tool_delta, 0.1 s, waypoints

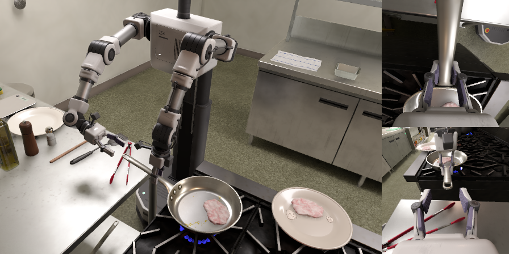R -232 767 974, 86 28 -42, -44 1 -90, 59. L -65 828 884, -10 99 4, 44 1 90, 24. Camera 917, 4 55 83, 100 -8 0

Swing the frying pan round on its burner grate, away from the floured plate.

R500500500 L500501499500500500534
